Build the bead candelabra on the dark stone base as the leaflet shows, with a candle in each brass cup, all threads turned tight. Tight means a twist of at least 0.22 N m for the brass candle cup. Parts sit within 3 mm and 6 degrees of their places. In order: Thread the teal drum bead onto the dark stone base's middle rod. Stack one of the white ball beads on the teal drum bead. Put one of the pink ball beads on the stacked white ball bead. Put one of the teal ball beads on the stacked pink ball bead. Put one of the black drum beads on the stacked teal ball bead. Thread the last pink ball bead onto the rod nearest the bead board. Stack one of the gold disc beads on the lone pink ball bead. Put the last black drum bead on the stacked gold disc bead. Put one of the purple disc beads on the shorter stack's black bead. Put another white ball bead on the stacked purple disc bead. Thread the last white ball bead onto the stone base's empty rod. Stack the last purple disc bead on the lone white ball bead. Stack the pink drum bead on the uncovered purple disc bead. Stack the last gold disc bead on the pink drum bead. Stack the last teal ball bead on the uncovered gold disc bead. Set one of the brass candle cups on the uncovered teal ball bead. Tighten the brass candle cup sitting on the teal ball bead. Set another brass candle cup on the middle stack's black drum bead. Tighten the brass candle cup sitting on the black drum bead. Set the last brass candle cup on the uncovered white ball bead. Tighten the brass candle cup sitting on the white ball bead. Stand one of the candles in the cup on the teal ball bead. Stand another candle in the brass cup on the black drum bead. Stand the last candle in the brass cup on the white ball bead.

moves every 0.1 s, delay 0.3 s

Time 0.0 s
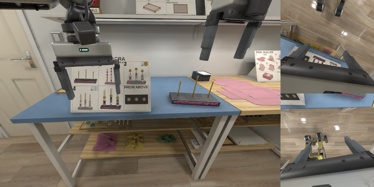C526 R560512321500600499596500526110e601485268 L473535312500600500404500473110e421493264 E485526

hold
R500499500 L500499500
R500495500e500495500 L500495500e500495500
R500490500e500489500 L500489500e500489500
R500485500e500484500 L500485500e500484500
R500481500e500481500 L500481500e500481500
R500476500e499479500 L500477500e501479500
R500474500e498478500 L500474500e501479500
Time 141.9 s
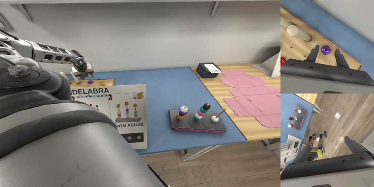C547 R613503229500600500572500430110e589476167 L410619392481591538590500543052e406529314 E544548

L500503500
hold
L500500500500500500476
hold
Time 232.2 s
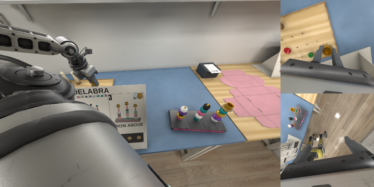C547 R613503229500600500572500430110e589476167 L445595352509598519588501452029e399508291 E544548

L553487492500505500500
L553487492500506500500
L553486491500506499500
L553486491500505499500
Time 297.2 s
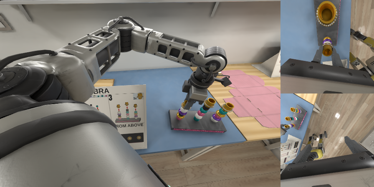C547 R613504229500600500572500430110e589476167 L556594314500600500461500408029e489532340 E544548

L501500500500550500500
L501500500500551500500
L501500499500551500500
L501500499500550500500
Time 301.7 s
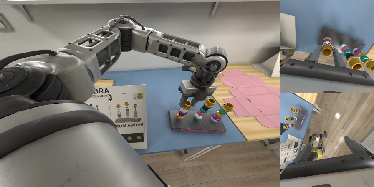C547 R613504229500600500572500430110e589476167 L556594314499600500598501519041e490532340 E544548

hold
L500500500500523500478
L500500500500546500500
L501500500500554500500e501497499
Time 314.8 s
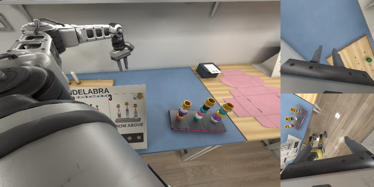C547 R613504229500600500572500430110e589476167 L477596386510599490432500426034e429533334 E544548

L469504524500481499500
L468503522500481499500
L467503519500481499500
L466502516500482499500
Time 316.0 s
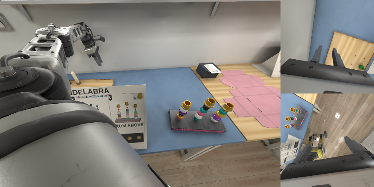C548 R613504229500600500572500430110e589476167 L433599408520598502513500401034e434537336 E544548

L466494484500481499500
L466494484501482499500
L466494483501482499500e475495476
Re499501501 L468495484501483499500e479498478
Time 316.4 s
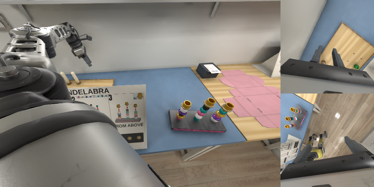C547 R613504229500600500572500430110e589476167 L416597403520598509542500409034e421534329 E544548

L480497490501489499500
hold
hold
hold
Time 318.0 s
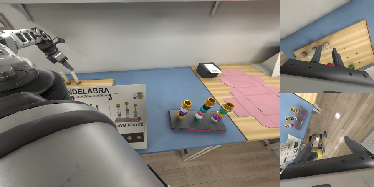C547 R613503229500600500572500430110e589476167 L390598391514597521583500444034e405531312 E544548

L500523500
L500522500
L500519500
L500511500500501500500
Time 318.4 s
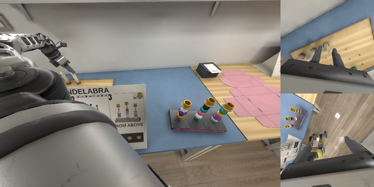C547 R613503229500600500572500430110e589476167 L390605391515597521583500444034e406532314 E544548

hold
hold
L500500500500500500476
hold
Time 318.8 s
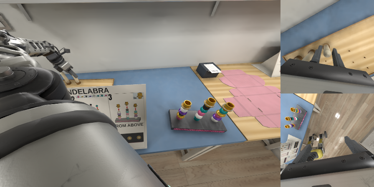C548 R613503229500600500572500430110e589476167 L390613391515597521582500443034e409533317 E544548

hold
hold
hold
hold
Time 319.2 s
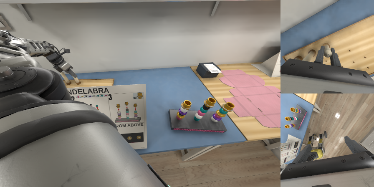C547 R613503229500600500572500430110e589476167 L390613391515597521582500443020e409534318 E544548

L502482499
L507465498e485494480
L519466495500501500500e482494477
Re501500499 L533476493500502500500e486492478
L544484491500502500500
L551489489500502499500
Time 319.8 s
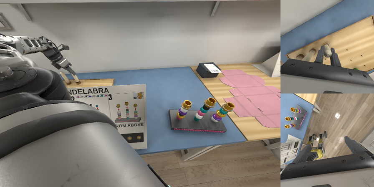C548 R613503229500600499572500430110e589476167 L391605390514597521582500443020e406532313 E544548

L553490488500502499500
L553490488500502499500
L553490489500502499500e499499498
L554491489499502500500
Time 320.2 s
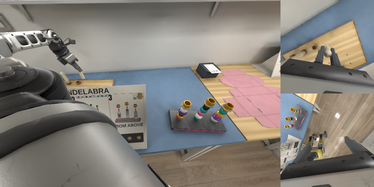C547 R613504229500600500572500430110e589476167 L409597386515597521580501441020e400528304 E544548

L554490489499503500500
L553491488
L552490488500502499500
L553490488500502499500
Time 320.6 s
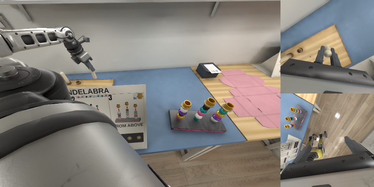C547 R613504229500600500572500430110e589476167 L433593381515597521579501438020e400527303 E544548

L553490489500502500500
L553490489500502500500
L552490488500502499500
L552491488500502499500
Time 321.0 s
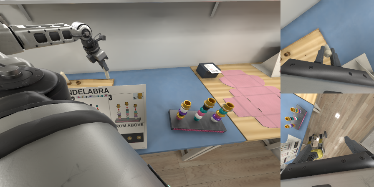C547 R613504229500600500572500430110e589476167 L457588376516597520577500436020e403527309 E544548

L552491487500503500500
L552490486
L552489484500502500500
L552489483500502499500
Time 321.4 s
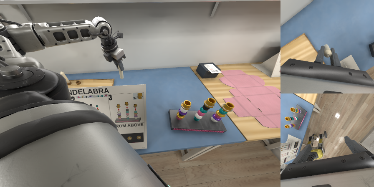C547 R613504229500600500572500430110e589476167 L480584370517597520575500433020e411530319 E544548

L551490482500502499500e537503525
L550490481500503500500e541500523
L549489479
L548490477500502500500
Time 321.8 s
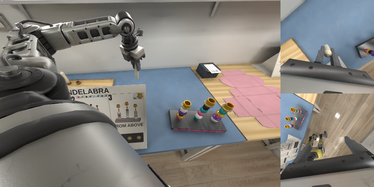C547 R613504229500600500572500430110e589476167 L503579363518597519572500431020e425534332 E544548

L548490476500502500500
L548489475500502499500
L547489474500502499500
L546489473500502500500
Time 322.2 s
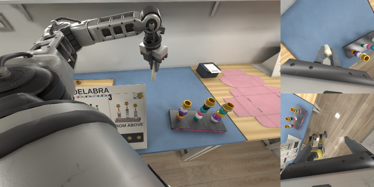C547 R613503229500600500572500430110e589476167 L525575354518597518570501428020e444534341 E544548

L545489471500502500500e550492501
L545490470500503499500e550490495
L544490470
L543489469500502500500
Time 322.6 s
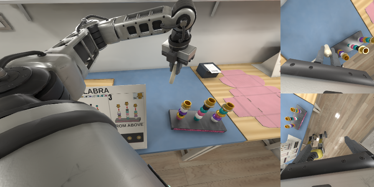C547 R613503229500600500572500430110e589476167 L546570342519597518568500426020e467533344 E544548

L544489469
L544489469
L543490469
L543492469
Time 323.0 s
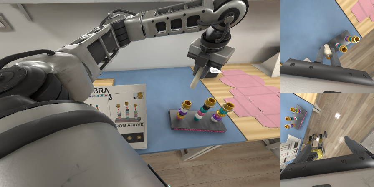C548 R613503229500600499572500430110e589476167 L566565329519597517565500424020e489529340 E544548

L540501471
L534511476
L522522485
L510528493
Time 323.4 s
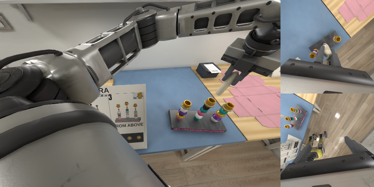C547 R613503229500600499572500430110e589476167 L586561315519597517565501424020e510525329 E544548

L503520499
hold
hold
L500500500
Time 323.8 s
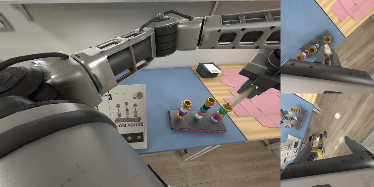C547 R613503229500600500572500430110e589476167 L596569307519597517565501424020e519528322 E544548

L501500501
L508501507
L514502513
L513505512
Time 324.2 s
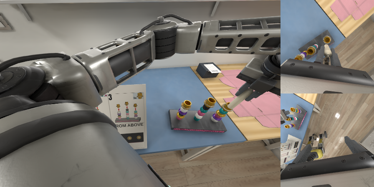C547 R613503229500600500572500430110e589476167 L596571307519597517565500424020e519529322 E544548

L508508507
L503511503
L501512501
L500512500
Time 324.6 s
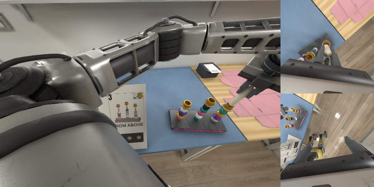C547 R613503229500600500572500430110e589476167 L601573311519597517565500424020e521529320 E544548

L500511500499500500511
L500507500
hold
hold
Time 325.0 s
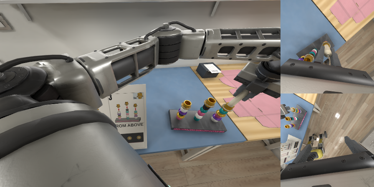C547 R613503229500600500572500430110e589476167 L602578312519597517565500424020e521532320 E544548

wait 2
L500480500
L499461501
L494455502500498500500
L487461505500495500500
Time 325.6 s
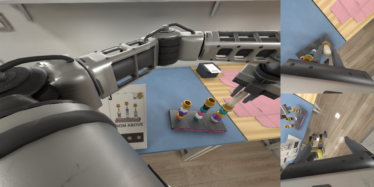C547 R613503229500600500572500430110e589476167 L602579312519597516565500424031e521533320 E544548

L474476511500493500500
L462493516500493500500
L454505518500492500500
L451511519500492500500
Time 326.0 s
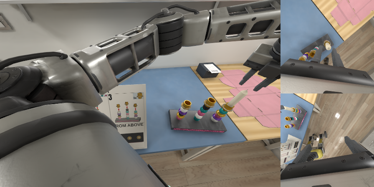C547 R613503229500600500572500430110e589476167 L599561313519597517568500426031e520524321 E544548

L451512519500492501500
L451512520500492501500
L450512520500492501500
L450512520499491500500
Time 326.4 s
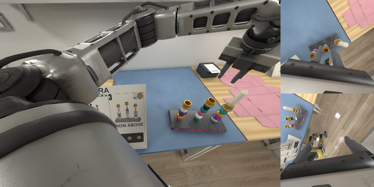C548 R613503229500600500572500430110e589476167 L580561321518596520576500435031e504525333 E544548

L450512519499491500500
L450512519500492501503
L450512519500492501500
L451511520500492501500
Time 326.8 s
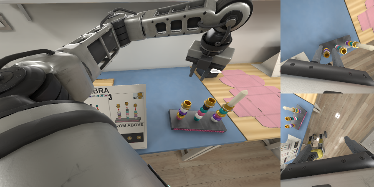C547 R613503229500600500572500430110e589476167 L558566330515596522584499445031e484529342 E544548

L451511520500492501500
L451511519500492501500
L450511519499491500500
L450510519500491500500
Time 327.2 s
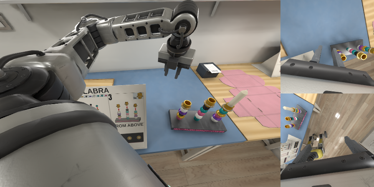C547 R613503229500600500572500430110e589476167 L536571338512596523590500456034e461533344 E544548

L450510518500492501500
L450510518500492501500
L450509518500492500500
L450509517500492500500
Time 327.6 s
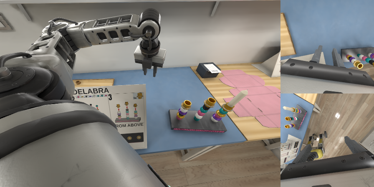C547 R613503229500600500572500430110e589476167 L513576347509597525595500468034e438534338 E544548

L450509517500492500500
L450508517500492500500
L449507517500492501500
L449507517500492501500e477495471
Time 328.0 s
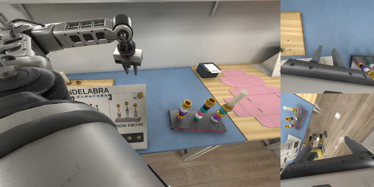C547 R613503229500600500572500430110e589476167 L491580355505597525598500480034e418532326 E544548

L449508516500492500500
L449507516500491500500
L449507515500491501500
L449506515500492500500
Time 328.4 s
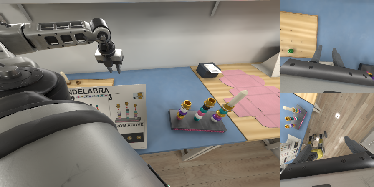C547 R613503229500600500572500430110e589476167 L468584362502597526600500492034e405528312 E544548

L448505515500492500500e492500483
L448505515500492500500
L449505515501492500500
L449505514500492501500
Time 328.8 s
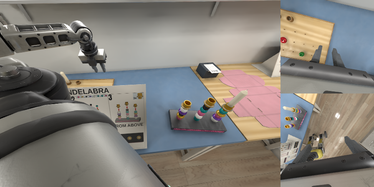C547 R613503229500600500572500430110e589476167 L446587370499597525600500505034e399525302 E544548

L448505514500491501500
L448505514500492500500e500503501
L448505514500492500500e501505504
L449505514501492501500e502505506
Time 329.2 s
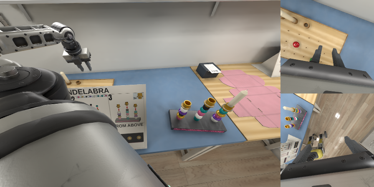C547 R613503229500600500572500430110e589476167 L423589376496597525598500518034e397525297 E544548

L449504514501492501500e504505511
L449504514500492500500e507505516
L450505514500492500500e510506520
L453506514500492501500e513509525
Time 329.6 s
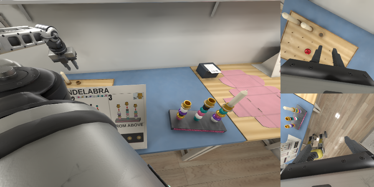C547 R613504229500600500572500430110e589476167 L399592383492597524595500530034e398527298 E544548

L466511510
L481515506
L492510503
hold
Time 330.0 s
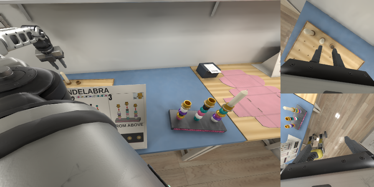C547 R613503229500600500572500430110e589476167 L377594389490597523591500542034e402530307 E544548

hold
hold
hold
L500510500
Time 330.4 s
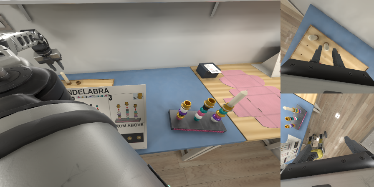C547 R613504229500600500572500430110e589476167 L372598390489597523591500542034e405532312 E544548

L500520500
L501523501
L501523500
L501522500
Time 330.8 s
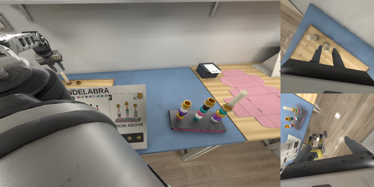C547 R613504229500600500572500430110e589476167 L372601390489597523591501543034e405532313 E544548

L500519500
L500511500501500500500
hold
hold
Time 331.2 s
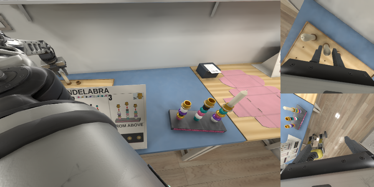C547 R613504229500600500572500430110e589476167 L372611390489597523590500543034e408534316 E544548

L500500500500500500476
hold
hold
hold
hold
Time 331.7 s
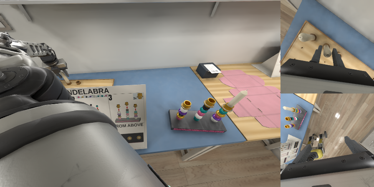C548 R613504229500600500572500430110e589476167 L372613390489596524590500543034e409535317 E544548

hold
hold
hold
hold
hold
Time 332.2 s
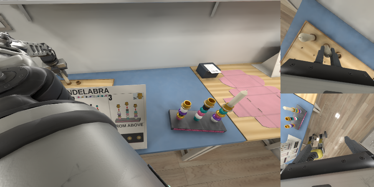C547 R613504229500600500572500430110e589476167 L372613390489596524590500543020e409535317 E544548

L502483499499501499500
L504466499499503499500
L514463496500506500500
L529468492500509500500e481491470
L542475490500510500500
L550484488500511500500
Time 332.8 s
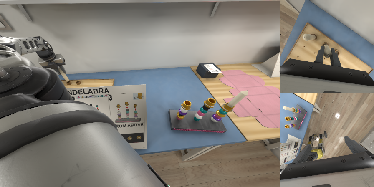C547 R613504229500600500572500430110e589476167 L374604390490597523592500540020e406533314 E544548

L553490486500511500500
L554492486500511499500
L555491486499511499500e496499490
L556491486499511499500
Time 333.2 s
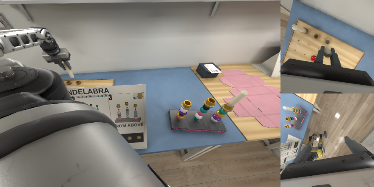C547 R613503229500600499572500430110e589476167 L393594385493596525597501524020e399528301 E544548

L555491486500512499500
L555492486499512499500
L555491486499511499500
L554491486499511499500e504502510
